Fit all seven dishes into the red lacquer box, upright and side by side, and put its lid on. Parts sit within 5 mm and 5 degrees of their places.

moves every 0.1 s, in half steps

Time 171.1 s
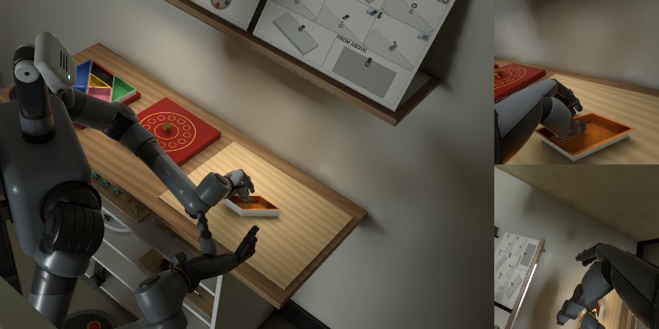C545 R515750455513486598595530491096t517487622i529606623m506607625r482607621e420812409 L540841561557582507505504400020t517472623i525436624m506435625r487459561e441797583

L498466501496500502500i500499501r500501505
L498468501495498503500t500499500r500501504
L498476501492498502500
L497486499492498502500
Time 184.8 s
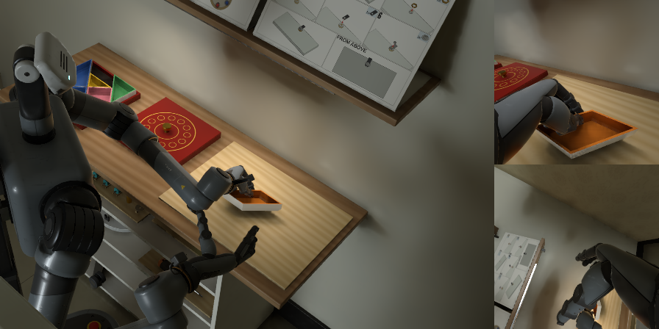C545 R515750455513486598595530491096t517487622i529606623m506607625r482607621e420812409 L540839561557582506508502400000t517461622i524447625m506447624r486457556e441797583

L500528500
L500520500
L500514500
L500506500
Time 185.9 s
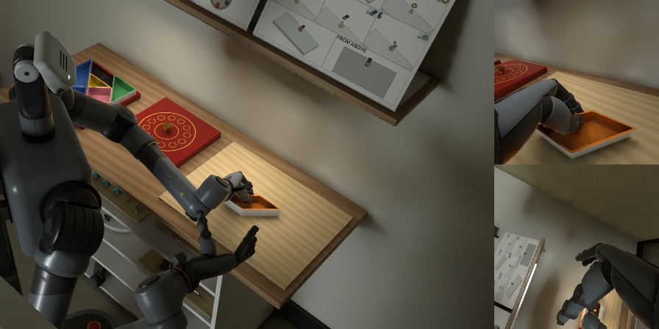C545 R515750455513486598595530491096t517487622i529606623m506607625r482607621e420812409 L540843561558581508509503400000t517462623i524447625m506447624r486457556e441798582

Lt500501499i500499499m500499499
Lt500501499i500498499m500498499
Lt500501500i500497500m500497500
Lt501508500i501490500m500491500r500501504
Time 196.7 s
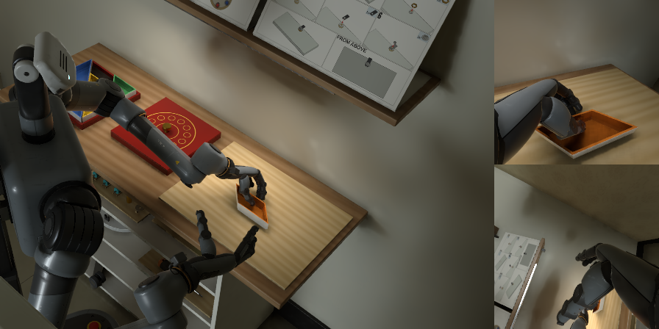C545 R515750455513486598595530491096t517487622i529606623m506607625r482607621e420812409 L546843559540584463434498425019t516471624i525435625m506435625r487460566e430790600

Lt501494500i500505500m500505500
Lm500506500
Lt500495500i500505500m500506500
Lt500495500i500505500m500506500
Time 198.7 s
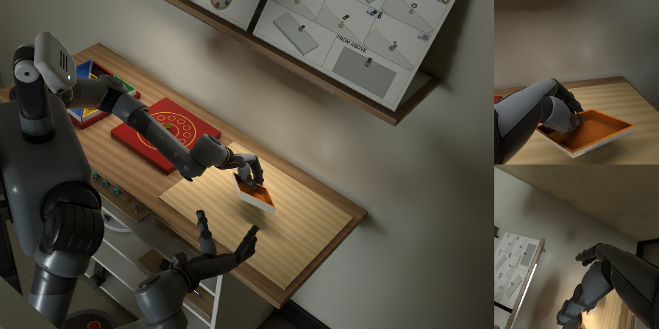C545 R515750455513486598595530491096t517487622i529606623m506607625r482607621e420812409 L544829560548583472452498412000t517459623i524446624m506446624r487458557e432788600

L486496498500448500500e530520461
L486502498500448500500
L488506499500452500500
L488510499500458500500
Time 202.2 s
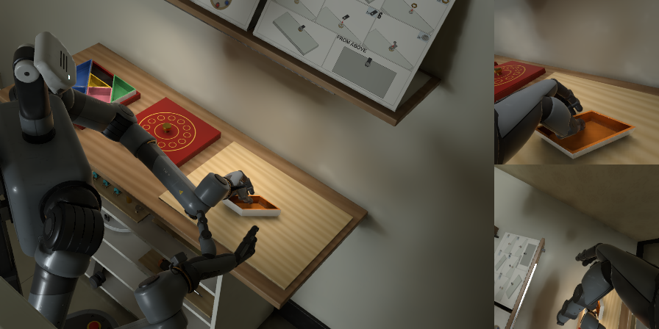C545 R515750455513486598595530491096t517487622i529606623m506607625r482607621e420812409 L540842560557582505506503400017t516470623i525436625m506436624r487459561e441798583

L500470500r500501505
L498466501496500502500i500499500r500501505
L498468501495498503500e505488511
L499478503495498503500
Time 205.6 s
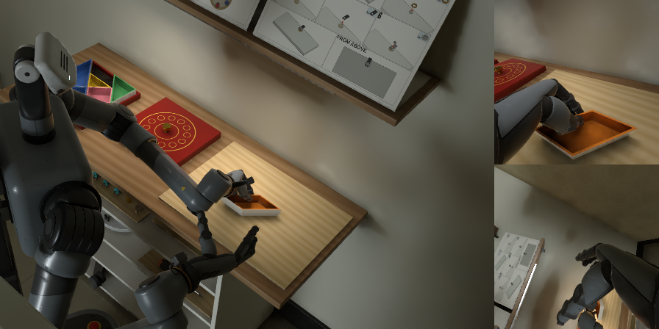C545 R515750455513486598595530491096t517487622i529606623m506607625r482607621e420812409 L540842561555584502507498400000t517461623i524447625m506447624r487460564e440798583

L500456500500504500500t504473487i499515493m500513493r500500497e505482515
L502450499500508500500r500500497e502482519
L503454501500516500500t505470485i499517492m500515492
L505462502500524500500t506466482i498519491m500516491r500500497
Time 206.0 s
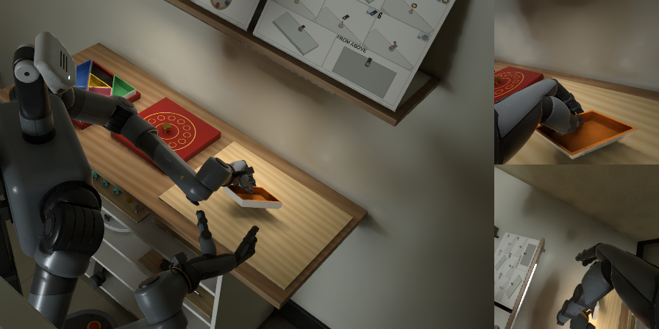C545 R515750455513486598595530491096t517487622i529606623m506607625r482607621e420812409 L541832560555584497498498400000t517461623i524447625m506447624r487460561e441795587

L508474503500534500500t506463478i498521489m500518489
L510484502499544498500r500499497
L510492502499548498500t507464479e470476548
L512496501500552500500e471472547
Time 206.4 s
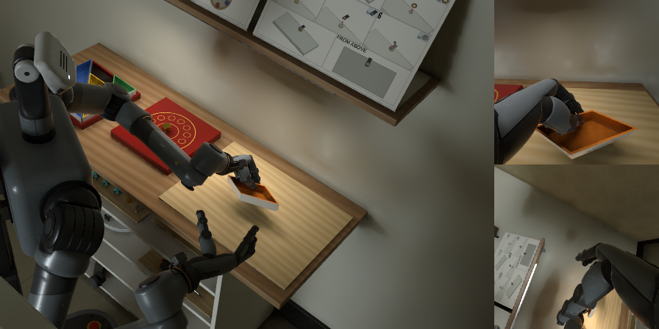C545 R515750455513486598595530491096t517487622i529606623m506607625r482607621e420812409 L543829560551583480466498406000t516461623i524447625m506447624r487459558e436790596

L513502498498550501500r500499499e474474539
L511506499498546501500e479478530
L509508500499538498500e484482523
L507508501499528498500
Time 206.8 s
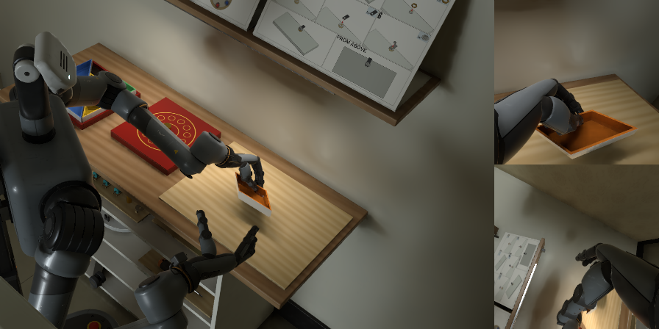C545 R515750455513486598595530491096t517487622i529606623m506607625r482607621e420812409 L545830559543583465438498421000t516461623i524447625m506447624r487458557e431786603

L505508502498516501500
L503508501498508501500
L500508500
hold
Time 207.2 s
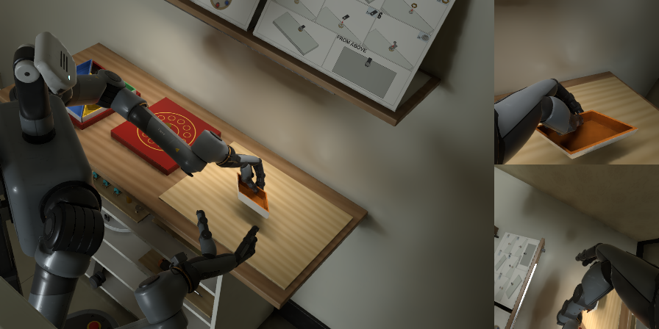C545 R515750455513486598595530491096t517487622i529606623m506607625r482607621e420812409 L545832559540583462434498425000t516461623i524447625m506447624r487458557e430785604

hold
hold
L500504500
L500510500501500497500
L500522500500500496500
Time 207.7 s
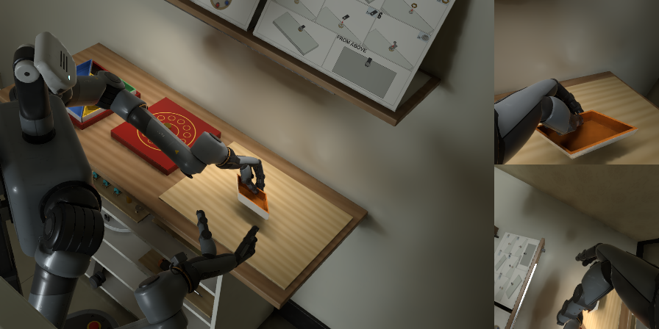C545 R515750455513486598595530491096t517487622i529606623m506607625r482607621e420812409 L545834559542583462434499425000t516461623i524447625m506447624r487458557e430786603

L500530500500498496500
L499536498500498496500
L501534497500498496500
L500530500500498496500
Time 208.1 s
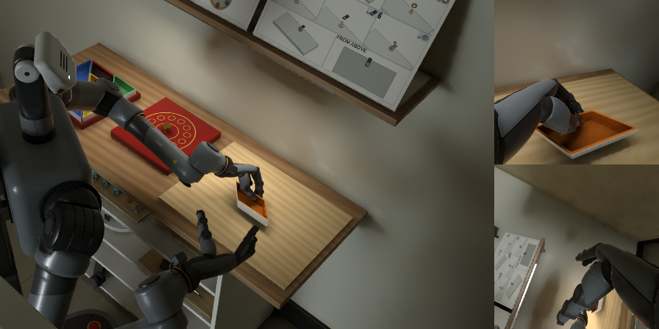C545 R515750455513487598595530491096t517487622i529606623m506607625r482607621e420812409 L546841559545581463435501424000t516461623i524447625m506447624r487458557e429791601

L500520500
L498514501e501502497
L500508500
hold
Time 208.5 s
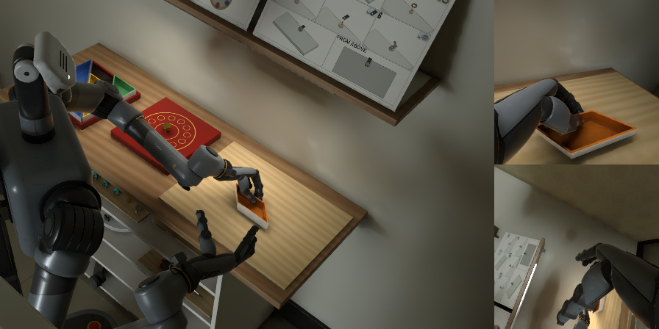C545 R515750455513486598595530491096t517487622i529606623m506607625r482607621e420812409 L546843559546581463435502424000t517461623i524447625m506447624r487458557e429792600

hold
hold
L500500500t503480491i499511495m500509495
L500496500t499500500i500501500m500501500
L500496500500500500500t500501500i500499500m500499500
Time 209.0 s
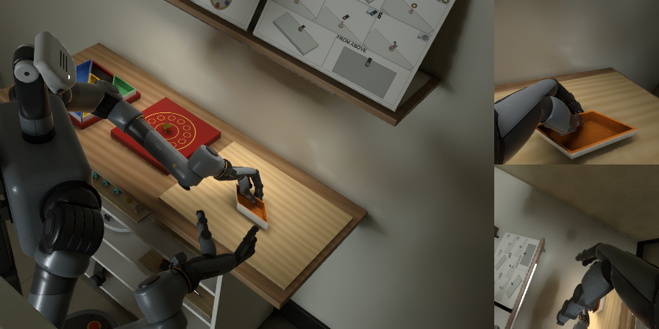C545 R515750455513486598595530491096t517487622i529606623m506607625r482607621e420812409 L546843559545581463435501424000t516462623i524447625m506447624r487458557e429792600

L500496500t500501500i500498500m500499500
Lt500501499i500498499m500498499
Li500497500m500497500
L500498500t501508500i501491500m500490500r500501504
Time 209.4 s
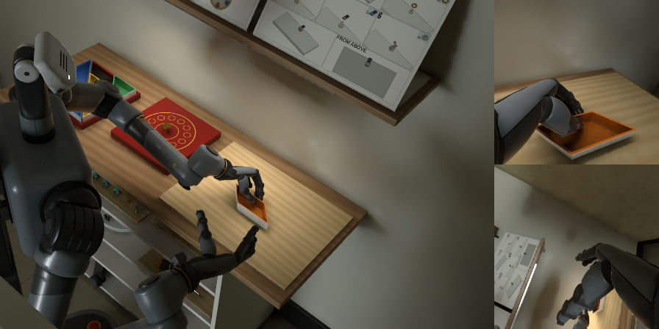C545 R515750455513486598595530491096t517487622i529606623m506607625r482607621e420812409 L546843559545581463435502424003t516464622i524444624m506444624r487458557e429792600

L500496500i501491500r500502506
L498484501t500506501r500502506
L498472501501500502500r500501505
L500466500500502504500r500500504
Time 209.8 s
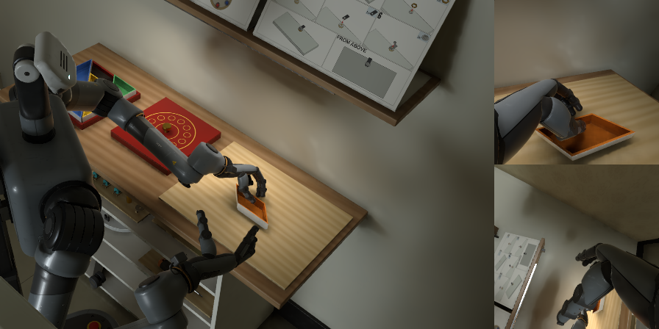C545 R515750455513486598595530491096t517487622i529606623m506607625r482607621e420812409 L546840559545581463435501424020t517472623i525435624m506435624r487460564e429790601

L500468500
L498474501500502504500
L498486501499502507500
hold
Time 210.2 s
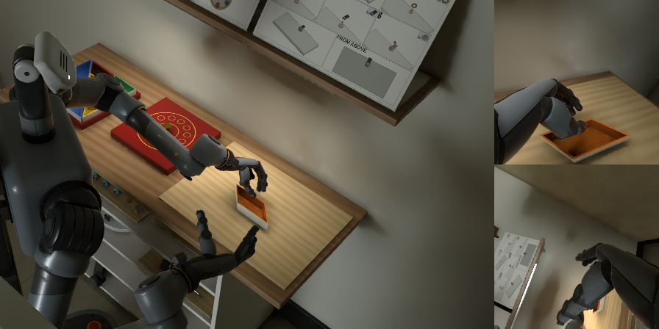C545 R515750455513486598595530491096t517487622i529606623m506607625r482607621e420812409 L545834559541583462434498425020t516472623i525435624m506435624r487460566e430787603

L500500500
Le504494503
hold
hold
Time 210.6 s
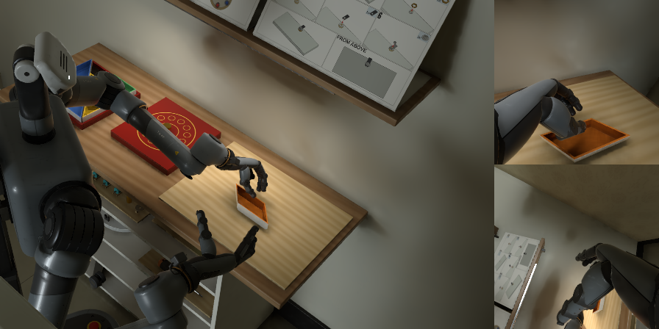C545 R515750455513486598595530491096t517487622i529606623m506607625r482607621e420812409 L545834559541583462434498425020t516472623i525435624m506435624r487460566e430786603

hold
L500504500
L500512500
L500522500
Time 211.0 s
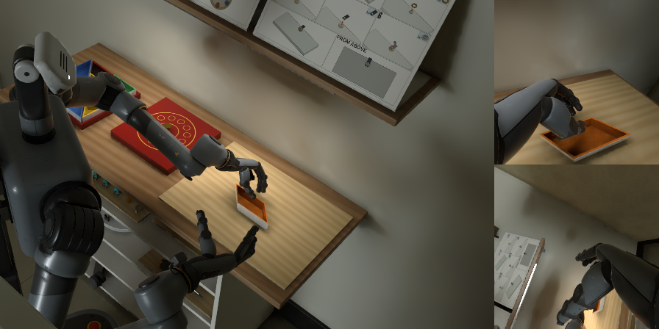C545 R515750455513486598595530491096t517487622i529606623m506607625r482607621e420812409 L545836559541583462434498425020t516472623i525435624m506435624r487460566e430787603

L500528500
L500530500501500502500
L502530499
L502522499502502499500
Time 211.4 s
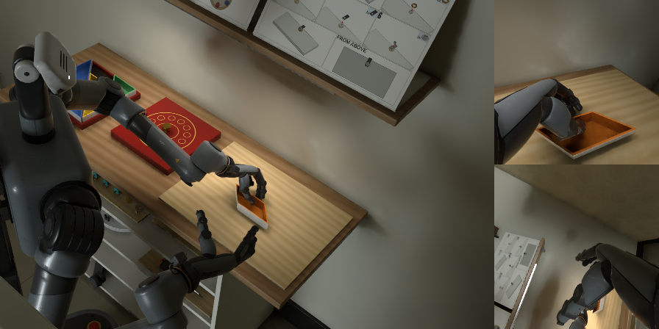C545 R515750455513487598595530491096t517487622i529606623m506607625r482607621e420812409 L546843559540583462434498425020t516472623i525435624m506435624r487460566e430789601

L500514500
L498506501
hold
Lr500500501
hold
Lt500497500i500502500m500502500
Lt500495500i500504500m500504500
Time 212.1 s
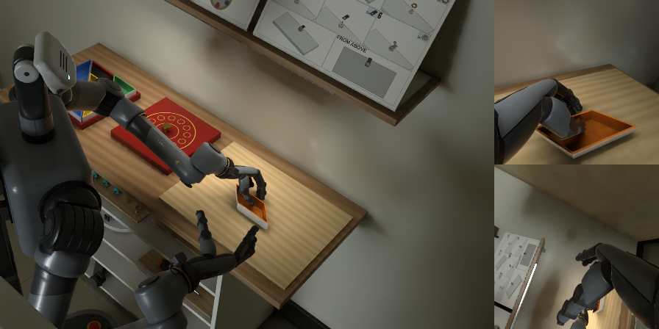C545 R515750455513486598595530491096t517487622i529606623m506607625r482607621e420812409 L546843559540583462433499426018t516470624i525436624m506436624r487460566e430790600

Li500504500
Lt500496500i500505500m500504500
Lt500496500i500505500m500504500
Lt500496500i500505500m500504500
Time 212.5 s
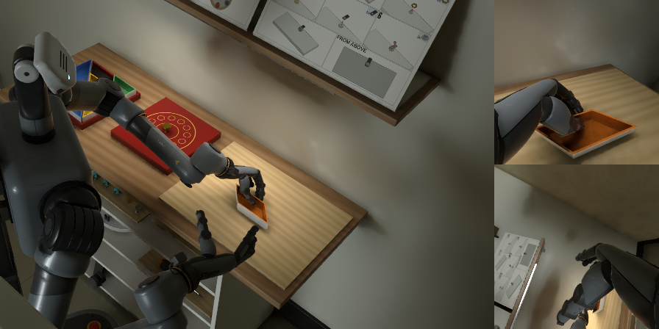C545 R515750455513486598595530491096t517487622i529606623m506607625r482607621e420812409 L546843559540584462433499426007t517465624i524442625m506441624r487460566e430790600

Lt500496500i500505500m500504500
Lt500496500i500505500m500504500
Lt500496500m500504500
Lt500501500i500500499m500505500
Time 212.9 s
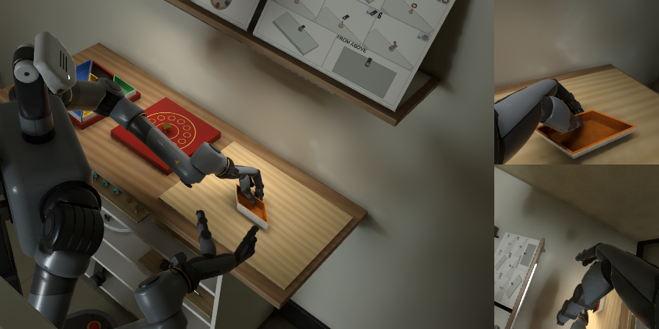C545 R515750455513486598595530491096t517487622i529606623m506607625r482607621e420812409 L546843559540583462433499426001t516462624i524445625m506445625r487460566e430790600

Lt502485495i499509497m500506497r500500499
Lt504471486i499516493m500512492r500500497
Lt506460477i498522490m500517489
L500498500r500500497
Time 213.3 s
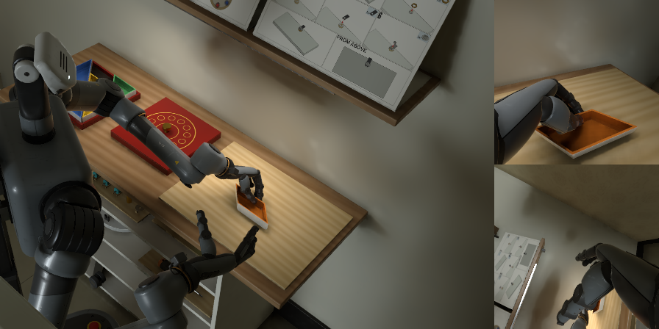C545 R515750455513486598595530491096t517487622i529606623m506607625r482607621e420812409 L546843559540583462433499426000t516460623i524447625m506446624r487460564e430790600

L498490501i498522489m500517489r500500497
L500474500t507465480i498520490m500516490r500500497
L500460500500498500500t505471486i499517493m500513493r500500497e505478511
L500452500500494500500r500500497e505478511
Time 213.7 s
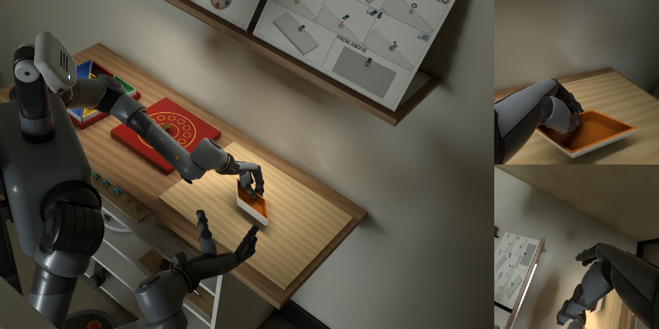C545 R515750455513486598595530491096t517487622i529606623m506607625r482607621e420812409 L545837559541583463434499425000t516460623i524447625m506446624r487460560e430788602

L496452502500488500500i499517492e505486506
L494458501500480500500t506467482i498519490m500515491r500499498e506496499
L491466500498470501500t507463479i498521489m500517490e511504490
L488480499498460501500t507462478m500518489r500499499e516514479
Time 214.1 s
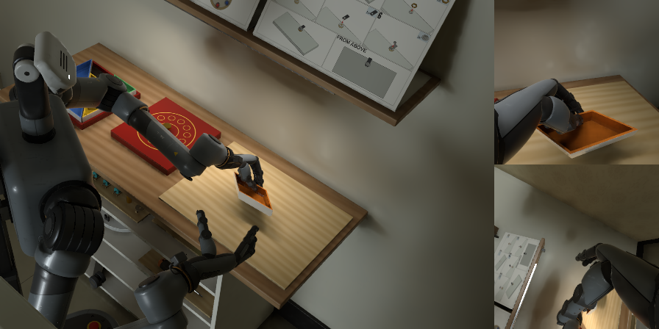C545 R515750455513486598595530491096t517487622i529606623m506607625r482607621e420812409 L544829560547583470449498414000t516460623i524447625m506446624r487459558e432787602

L488490499500452500500r500499499e523520469
L486496498500450500500r500499499e528524460
L486500498500448500500e529524455
L488506499500452500500e529522455
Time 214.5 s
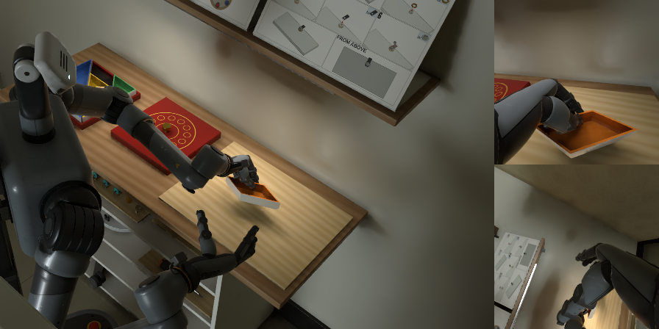C545 R515750455513487598595530491096t517487622i529606623m506607625r482607621e420812409 L541829560554583489484497401000t516460623i524447625m506446624r487458557e437791594

L490510498500458500500e526518457
L493512499500468500500
L495510498501478502500
L496510500501488502500
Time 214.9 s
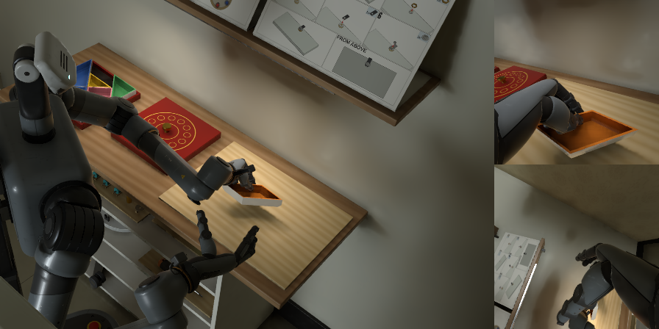C545 R515750455513487598595530491096t517487622i529606623m506607625r482607621e420812409 L540831560555584501505498400000t516460623i524447625m506446624r486458557e441795586

L498508501500494500500
hold
hold
hold
L499504498
